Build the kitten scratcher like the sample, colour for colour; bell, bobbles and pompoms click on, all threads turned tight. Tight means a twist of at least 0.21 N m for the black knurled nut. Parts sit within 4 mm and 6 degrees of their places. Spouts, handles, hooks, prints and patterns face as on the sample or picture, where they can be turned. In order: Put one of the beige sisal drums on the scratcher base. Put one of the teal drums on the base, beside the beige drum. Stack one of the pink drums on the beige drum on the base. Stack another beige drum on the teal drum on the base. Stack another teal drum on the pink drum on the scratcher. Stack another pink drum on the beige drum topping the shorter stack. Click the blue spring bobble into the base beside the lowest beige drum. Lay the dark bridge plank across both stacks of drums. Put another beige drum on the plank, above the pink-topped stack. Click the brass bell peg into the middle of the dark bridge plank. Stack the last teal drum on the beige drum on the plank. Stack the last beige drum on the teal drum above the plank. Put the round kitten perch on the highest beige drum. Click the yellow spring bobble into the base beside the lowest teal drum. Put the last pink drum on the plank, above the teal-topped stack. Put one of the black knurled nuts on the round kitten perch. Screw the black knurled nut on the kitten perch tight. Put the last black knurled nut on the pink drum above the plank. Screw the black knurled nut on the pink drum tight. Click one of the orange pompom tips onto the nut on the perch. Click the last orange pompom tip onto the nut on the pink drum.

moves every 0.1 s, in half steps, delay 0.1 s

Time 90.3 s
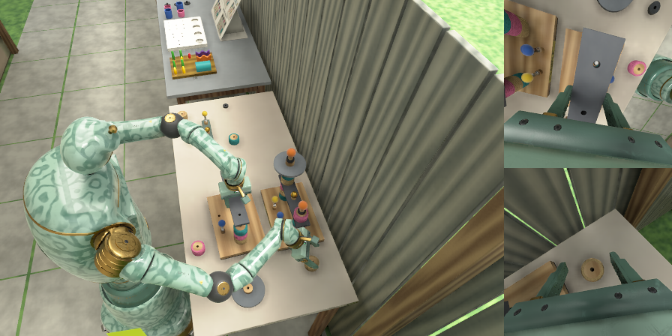C552 R561801381563577489483500401078e473757338 L483772422500600500404500474055e427712467

R498578498e493516512 L498548498
R500572498 L498562500500502500500
R500550500502500500500 L498564500
R498532502502500500464 L500556500
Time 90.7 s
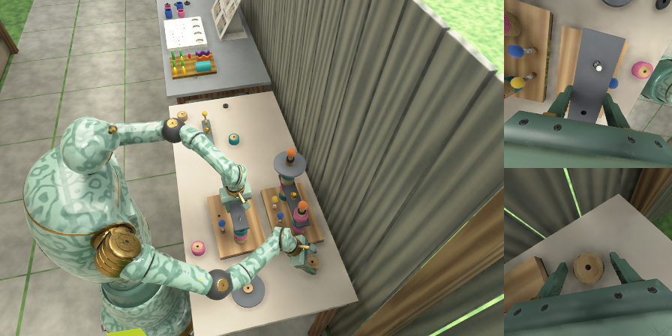C552 R561817380564576489484500401078e471760341 L482783422499600500403499475055e427718467

R498514500 L500536500e500516494
R498504500500500500500 L498518500500500500519
L498504500
hold
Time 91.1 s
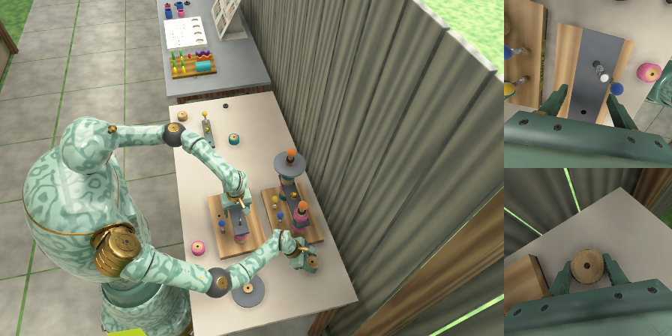C552 R561819380564576490484501401054e470761343 L482790421499600500403499475074e427722466

L500500500
hold
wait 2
R498478500 L500474500
R494454500 L494452504500498500474
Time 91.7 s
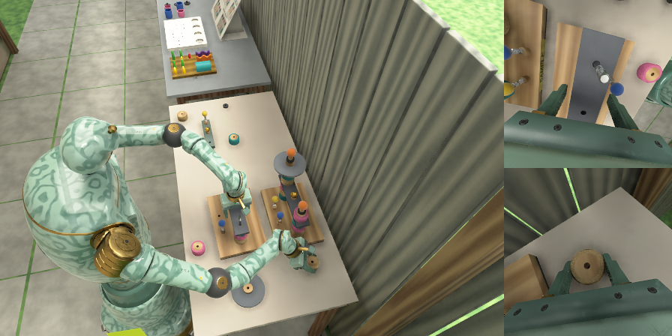C552 R561819380564576490484500401054e470761343 L482790421499600500403499475074e427723466

R480428505500496500500 L473450515500490500500
R461418512500494500500 L446464531500482500500
R439420519500490500500 L424484546500474500500
R423428526500488500500e491496450 L411500555500470500500
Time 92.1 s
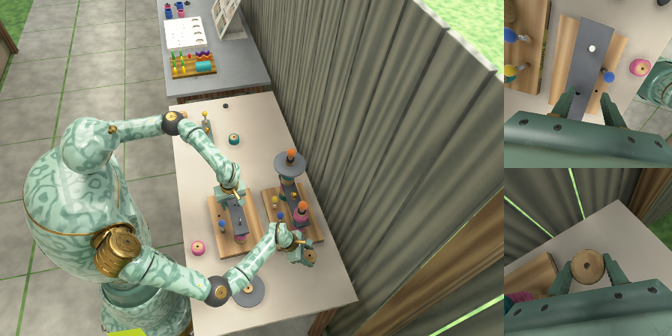C552 R555805382564576492487501401054e470760336 L475781426500600500406500466048e425716474

R415434527498486500500 L407504559500468502500
R413434529498486500500 L413502563500466502500
R416434531500484500500 L434504576498464500500
R418436534500484502500 L459506588498462498500
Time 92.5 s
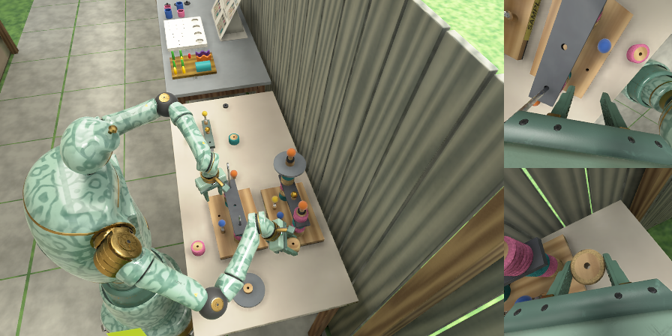C552 R538791388565576498497500400054e468759327 L457782438501600500416500445048e417710493

R422436542500484502500 L475510601498462496500
R427436550500482500500e511494517 L484514607498462494500
R431436560500480500500e516492529 L486516609498462494500e435502566
R433436566500478500500 L488516607500462494500
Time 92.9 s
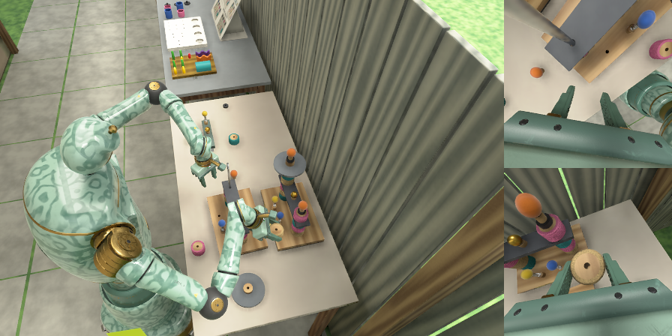C552 R522778397565576507510501400054e469759326 L452784459505600498435502424048e404710510

R438438571500478500500 L488514605500464494500
R440438575500476500500 L488514605500464494500
R440438579500476500500 L488514607500464494500
R440438577500476500500 L488516607500464494500
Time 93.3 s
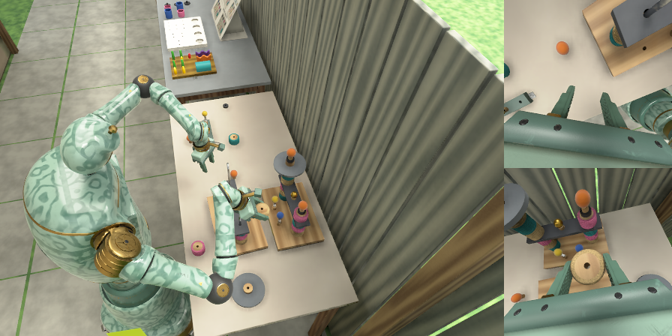C552 R509765412563576518526501403054e472757337 L450787482509600500457504410048e390711521

R442440575500476500500 L488514607500462492500
R442440575500476500500 L488514607500462492500
R442440575500476500500e525436559 L488514605500464492500
R440438575500476502500 L488514607500464494500
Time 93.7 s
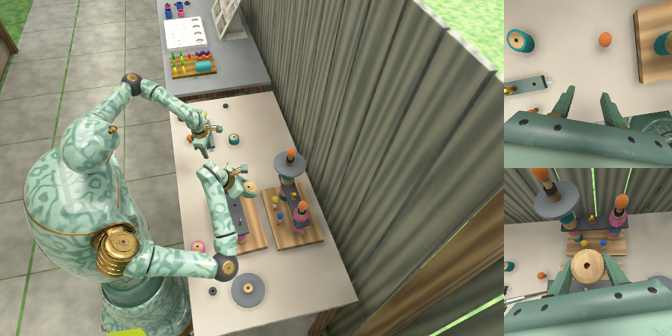C552 R497752429559576528542501409054e476750352 L447791504514599502484504401048e376714528

R440440573500476502500e515428559 L488514607500464494500
R440440575502476500500e509426560 L486514607500462492500
R440440575502476500500e499440564 L486514605500462492500
R444444569500478500500e491458565 L488512605500464492500
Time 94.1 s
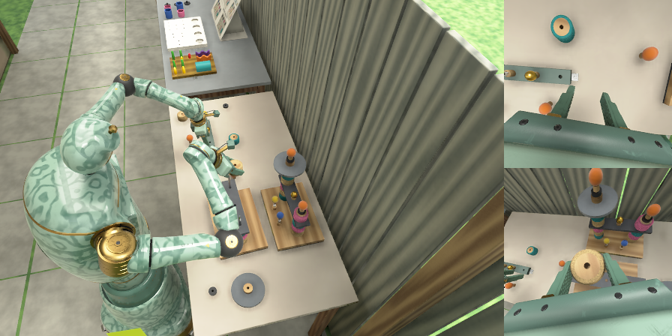C552 R485740445553576538557501418054e480735364 L444794527518598506511504401048e367717531

R460472546500484500500 L488514607500464494500
R481498523502492500500 L488514607500464492500
R494508506 L487514603500464492500
R498504500 L489512593500466494500
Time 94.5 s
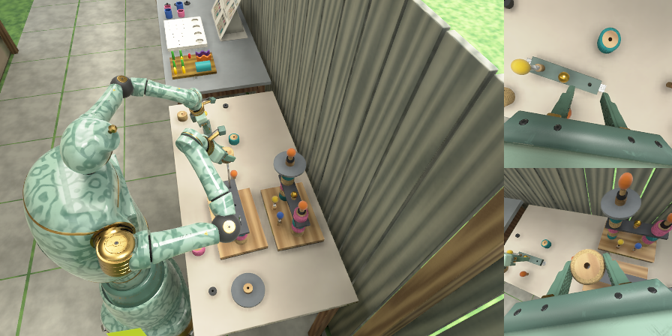C552 R477735453549576543565501424054e478730374 L441798549521597510537502407048e363720531

L492508569500476496500e510504497
L496504544500486496500
L499500520500492498500
hold
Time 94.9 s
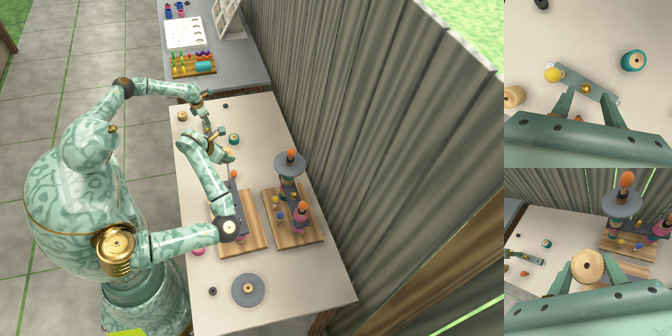C552 R477736453549576543565501424054e478731374 L440799563522597512551499414048e364721531

L500498500502500500500
hold
hold
R500514498498498500500
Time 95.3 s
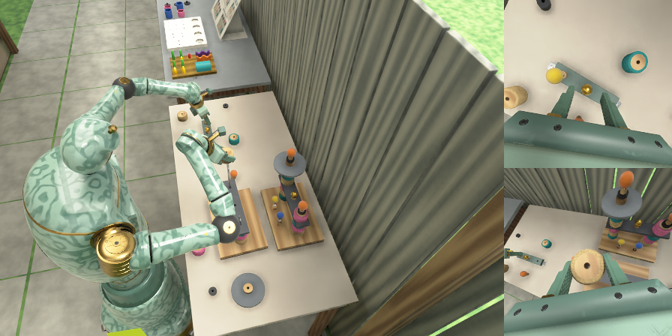C552 R477736453549576543565501424054e478731374 L440799563522597513552500414048e364721531

R502528496498498502500
R502534496498500502500
R500528498
R498518500
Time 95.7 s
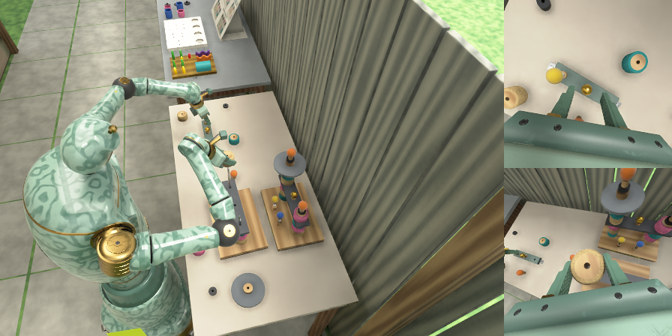C552 R478741453548577542565501424054e477734373 L440799563522597513551500414048e364721531

R500508500
R500504498
hold
hold
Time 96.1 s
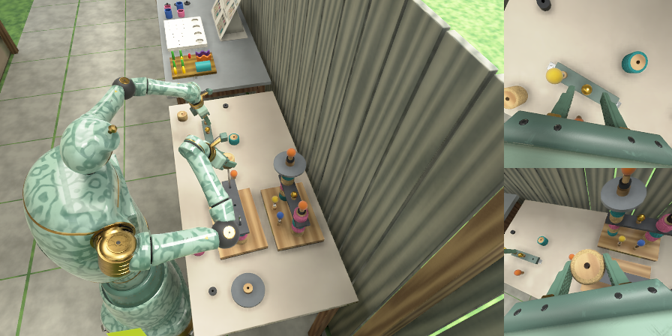C552 R478743453548577542565501424054e477736372 L440799563522597513551500414048e364721531

hold
R498510500 L500530498
R498528500e492532498 L500560496
R498554500e486554493 L498574498
R500574500 L500566500
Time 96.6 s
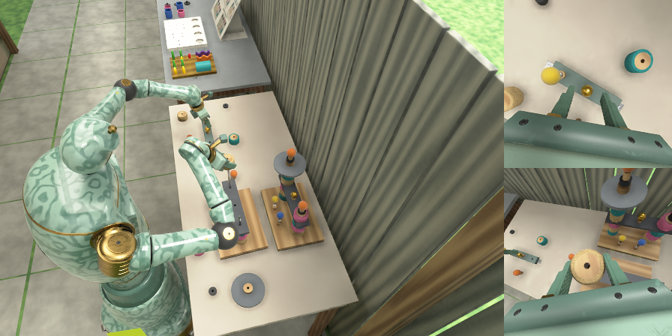C552 R478746453548577542565501424054e476739372 L440806562521597513552500414048e366724530

R500584498 L500548498
R498588498 L500530498500500500466
R498588498 L498512500
R500586498 L498504500
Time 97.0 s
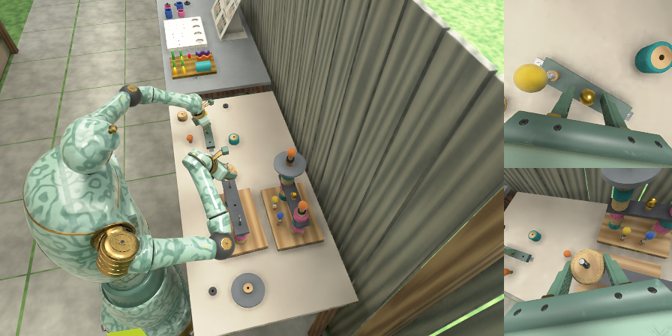C552 R478763453548577542565500424054e472752369 L440816562521597513552500414040e369730529

R500578498
R498566498
R498544500
R498524500500500500520
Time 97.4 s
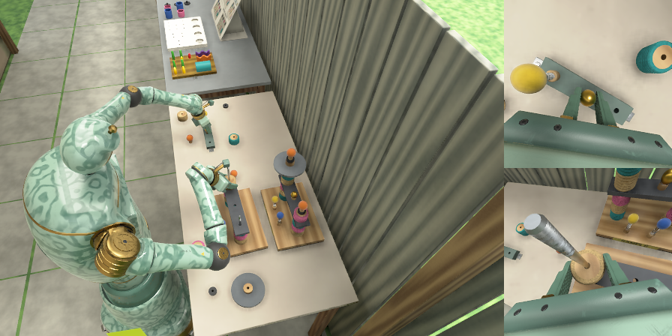C552 R478780453549577542565500424054e468761364 L440817562521597513552500414025e369730529

hold
hold
hold
hold
hold
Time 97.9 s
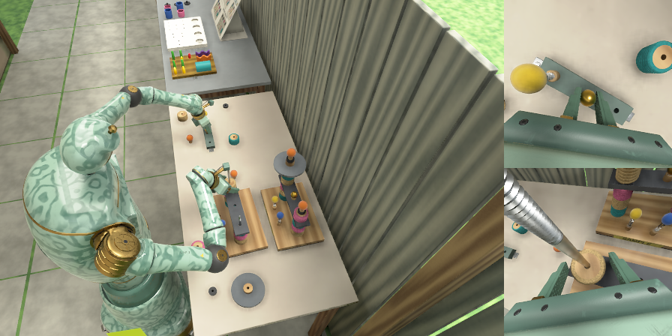C552 R478783453549577542565500424074e468762363 L440817562522597513552500414025e369730529

R492486492 L498490498
R483470483 L498476498
R476452467 L502456492
R481446453496500502482 L503444480
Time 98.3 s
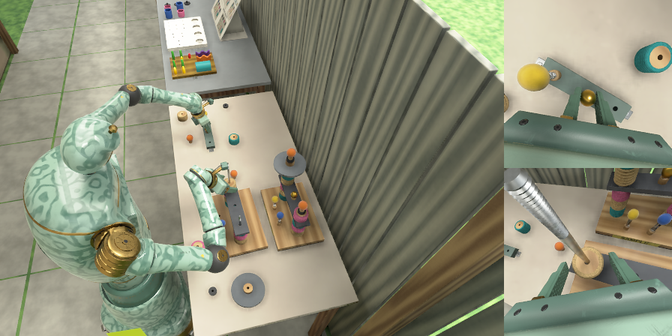C552 R476779451549577542565500424074e468762363 L439814562521597513551500414025e368729529

R511460435492500508500 L506448454500502500500
R544482426489498513500 L510458425e486468507
R566496420487498515500 L513466405500504500500e492468504
R572498420487498515500 L514468395
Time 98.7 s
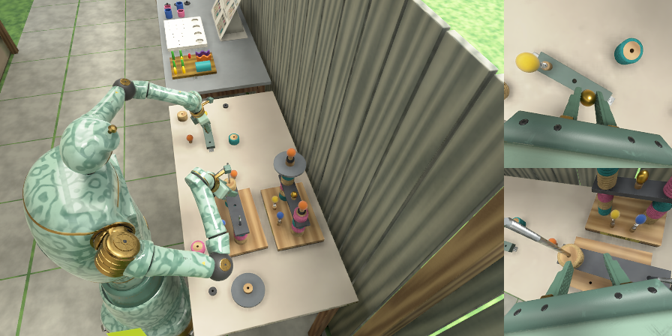C552 R480772437543582538566500425056e472758355 L441804551522597513551500414025e364723531

R572502424489498513500 L514472393498504500500
R574504428489498511500 L514472393498506500500
R580510432490498509500 L514472393
R583512435492496506500 L514472395500504500500
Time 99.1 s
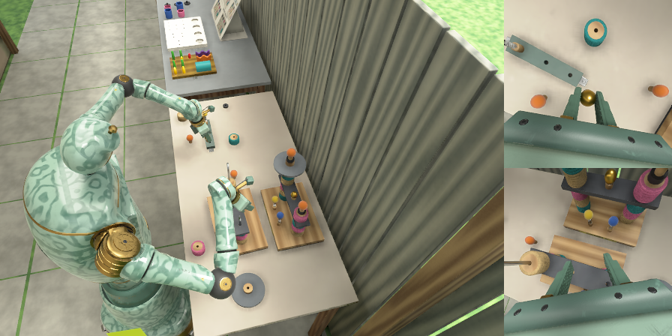C552 R496773422535588532567500426056e475754339 L445798529523597512548500412025e365718531

R585518441494496504500 L514472395498504500500e536478490
R587520445496496504500 L514472393498506500500e545474486
R589522445496494502500 L514472393
R589522447496494502500 L514472393500504500500
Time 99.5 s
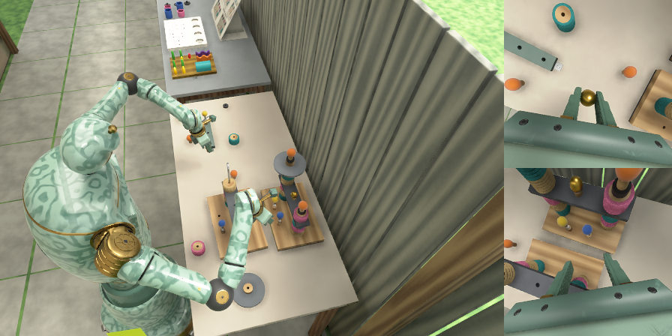C552 R514777409530591530570500428056e474752331 L448792507523597511545500411025e372714529

R589522447496494502500 L514472395500504500500
R587520447498494502500 L514472395500504500500
R587520447498496502500 L514472395498504500500
R589520449496496500500 L514472395498506500500
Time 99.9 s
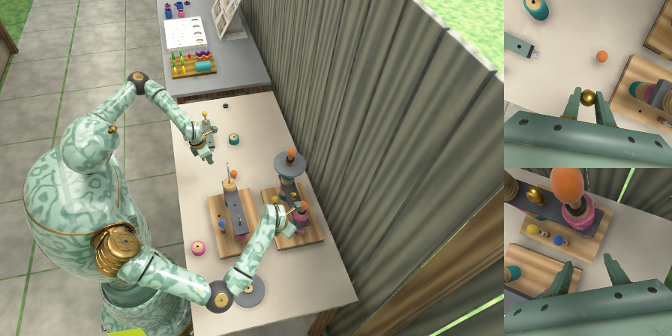C552 R533781398526592529573501432056e474751329 L451786485523597511543500410025e385709524

R589522449496494500500 L514472395
R589522449496494502500 L514470395500504500500
R586520451496494502500 L514472393500504500500
R576518456496496500500 L517472399500504500500
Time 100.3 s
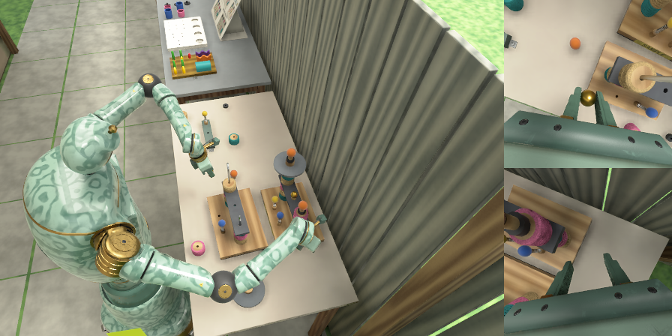C552 R552786387522593528576502435056e477747335 L455780463523597510540500408025e399704513

R556512467496498500500 L527474404498504500500
R535506480 L539478412498504500500
R518502493498498498500 L556482423
R506500500 L570484432500504500500
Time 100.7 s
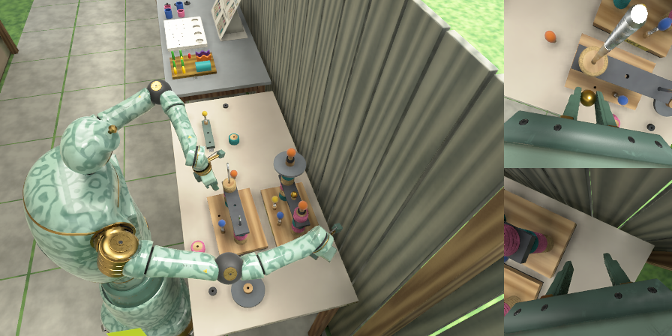C552 R562789381521594528577502436056e481739346 L462776443523597509538500407025e412699498

L583488439
L585492445
L560504465
R498498500 L531516482
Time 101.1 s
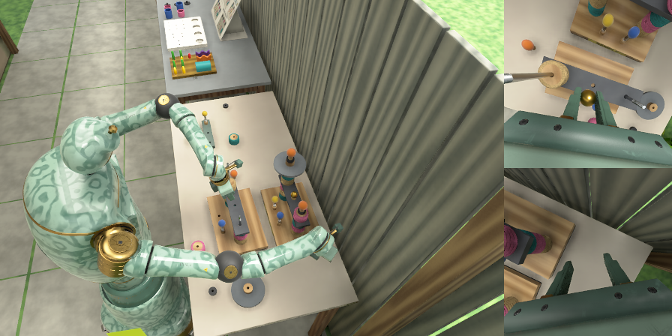C552 R563789381521594527577501437056e481738347 L479774431522597509536501407025e421702482

L510514497
hold
hold
hold
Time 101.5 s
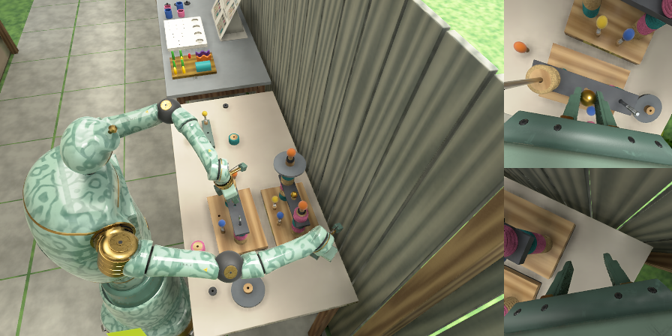C552 R562789381521594527577501437056e481738347 L481776430523597509536500407025e423705479

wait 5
L500512502
L500526502500502498500
L498532502
L498526500
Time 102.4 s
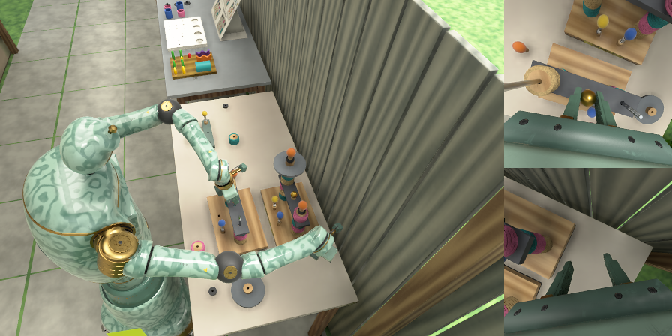C552 R562789381521594527577501437056e481738347 L481779430523597509536500407025e423707479

L498518498
L500512498
L498508500
L498508500
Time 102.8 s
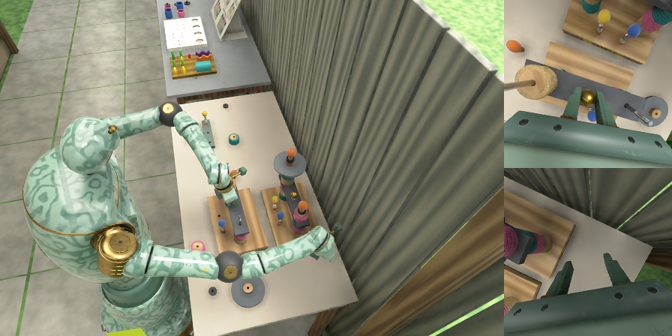C552 R562789381521594527577501437056e481738347 L481783430524597509535500406025e423709479

L498508500
hold
hold
L500508502
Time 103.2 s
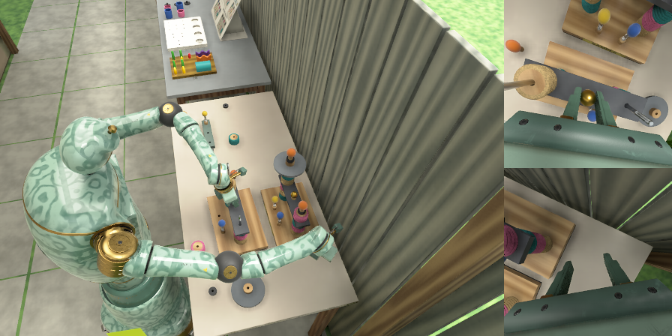C552 R562789381521594527577501437056e481738347 L481783430524597509535500406025e423709479

L500510502
L500514502
L500520502
L500524502
L500526502
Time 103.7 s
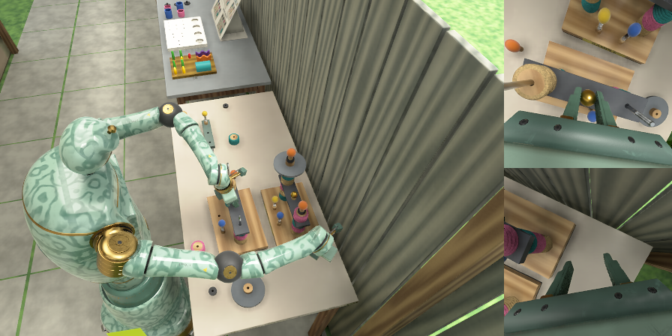C552 R562789381521594527577501437056e481738347 L481784430525597509535499406025e423710479

L500528502
L500528502
hold
hold
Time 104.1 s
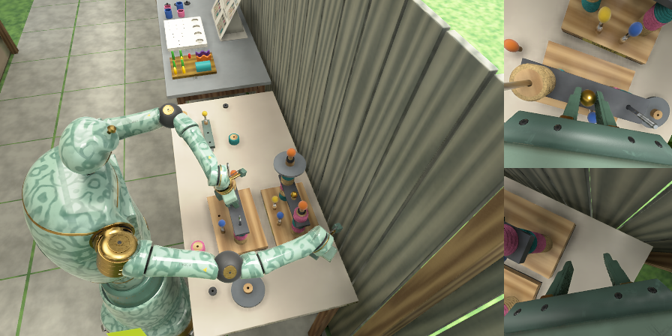C552 R562789381521594527577501437056e481738347 L481785430525596509535499406025e424711479

L498514502
L498508502
L498502502
L498496502
hold
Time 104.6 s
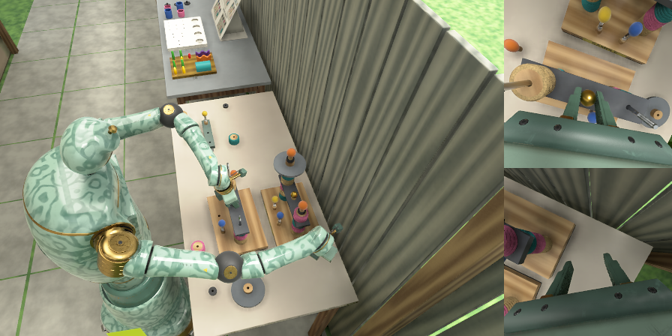C552 R562789381521594527577501437056e481739347 L481785430525597509535500406025e424710479

L500496500
hold
hold
L498498500500500500519
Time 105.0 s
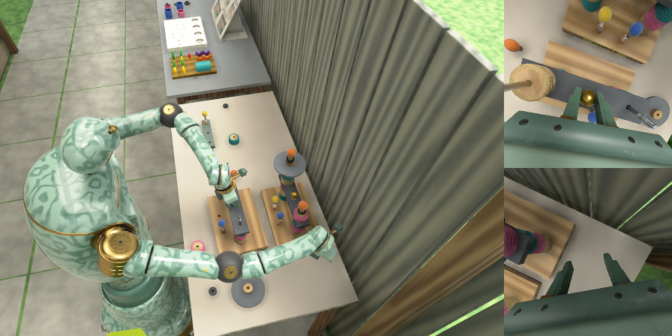C552 R563789381521594527577501437056e481738347 L481784430524597509536500407025e423710479

hold
hold
hold
L500498500
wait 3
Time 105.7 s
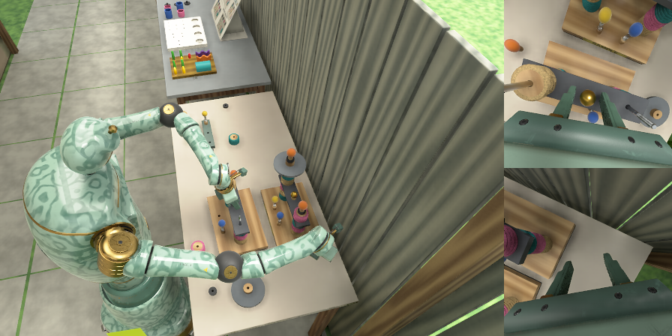C552 R562789381521594527577501437056e481738347 L481784430524597509536500407044e423710479

hold
hold
L498500498
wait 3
L494478498
L486456499
L472440509502502498500
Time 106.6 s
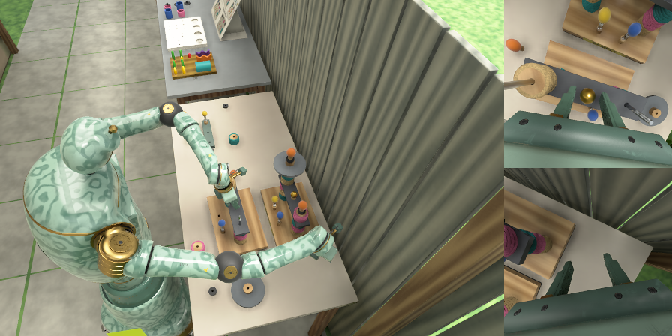C552 R563789381521594527577501437056e481738347 L481781430524597509536499407044e423709479

L457438526502504496534
L443454553502506494500
L434472574504506492500
L436488586503508490500
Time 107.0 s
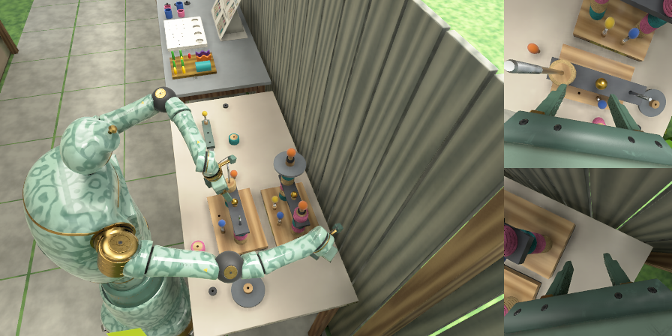C552 R562789381521594527577501437056e481738347 L471771437528596509532499405078e418700488

L449496589503508490500
L465506594504506492500
L481514595504504492500
L497526600504504492500
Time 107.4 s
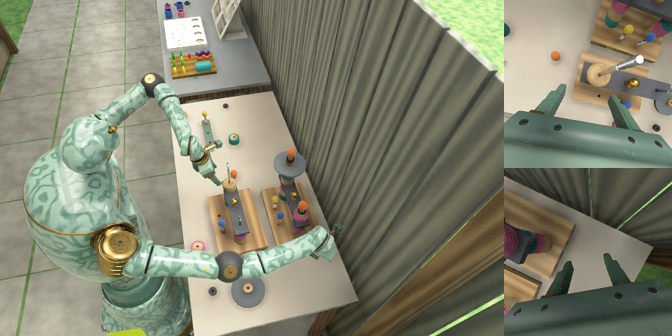C552 R562789381521594527577501437056e481738347 L462771456536593509528499404078e405698506

L509530602503504490500
L516534605503502490500
L516536605501502490500
L518536603501502490500
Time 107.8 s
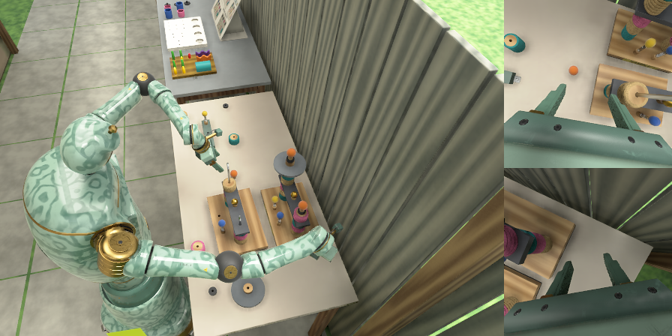C552 R562789381521594527577501437056e481738347 L464777478542590510525499403078e392706519

L518534603503502490500
L518534603503502490500
L518534603503502490500
L517534601503502490500e467524514
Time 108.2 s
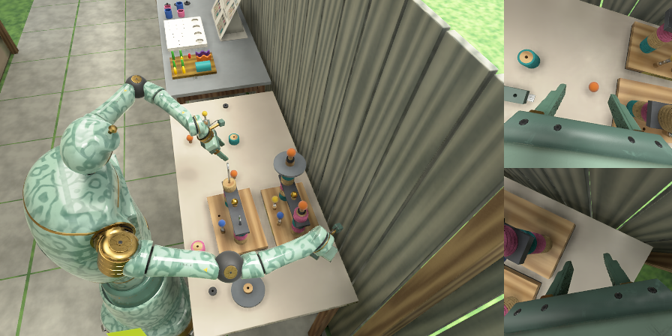C552 R562789381521594527577501437056e481738347 L467785499548587511523499403078e381715526

L520534603503502490500e474522509
L520532603501502490500e480522507
L518534603501502490500e484524505
L518532603503502490500
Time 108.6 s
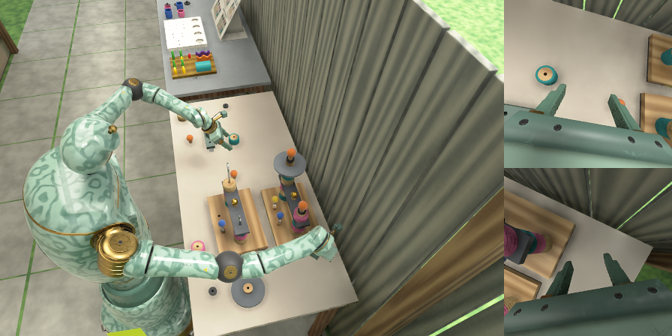C552 R562789381521594527577501437056e481738347 L471793521555583511521499402078e375720528

L519532601503502488500
L519532597501502488500
L517530589501502490500
L514520565502502494500
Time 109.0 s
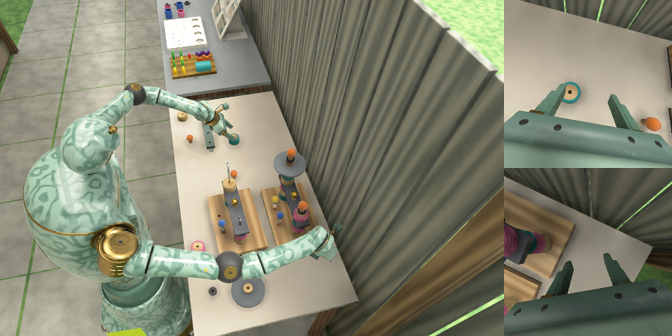C552 R562789381521594527577501437056e481739346 L474800543561579512520499402078e375726528

L510512544502500496500
L507504518
L502500506500500498500
hold
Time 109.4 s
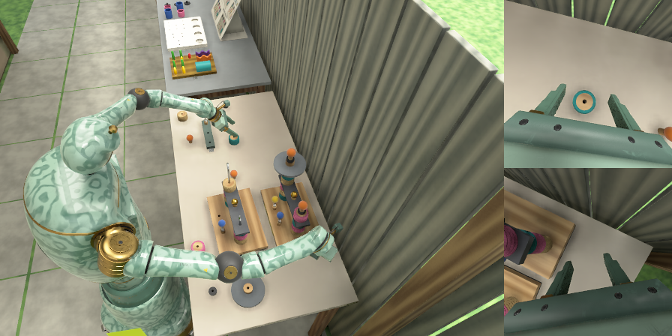C552 R562789381521594527577501437056e481739347 L476803551563577512519500402078e377731526

hold
L500530496
L500562496
L500578496500498500500
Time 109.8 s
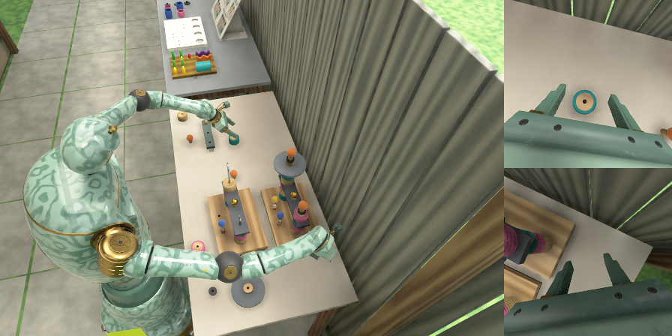C552 R562789381521594527577501437056e481739347 L476807551563577512519500402078e378733526

L500570500
L498552500
L498532498
hold
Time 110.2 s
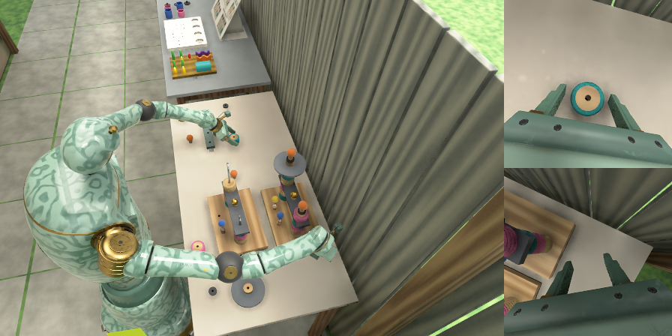C552 R562789381521594527577501437056e481739347 L476820550563577512520500402078e382742521

hold
L500498502
L498500502500500500464
L498500500
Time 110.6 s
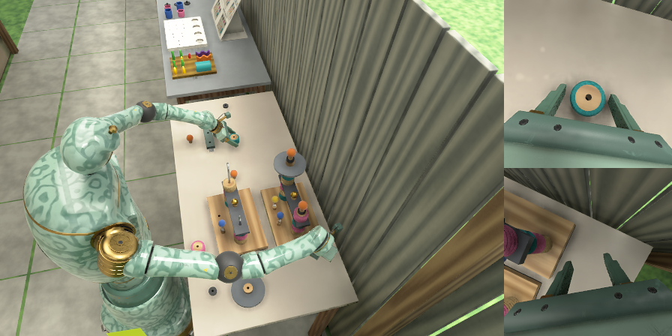C552 R562789381521594527577501437056e481739347 L476821550563577512520500402076e382744520

L500498500
hold
hold
hold
L500474498e497476510
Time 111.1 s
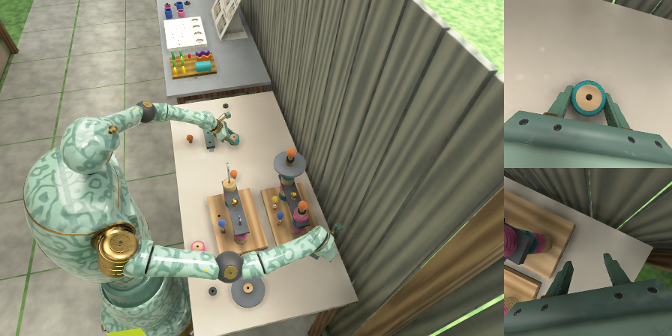C552 R562789381521594527577501437056e481739347 L476821550563577512520500402054e383744520

L500448496e489454521
L499426480
L498420458
L499420436
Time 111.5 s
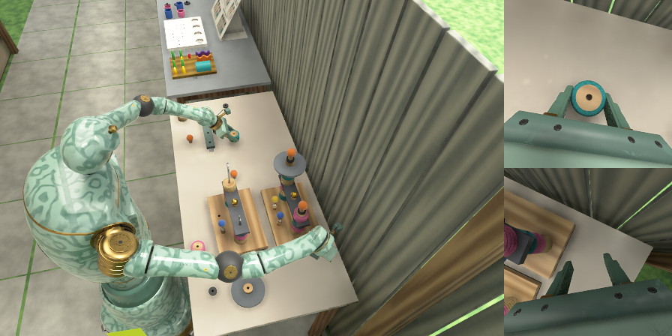C552 R562789381521594527577501437056e481738347 L476813549563577512520500402054e380736524

L500426418
L499430410
L499430412
L501430410
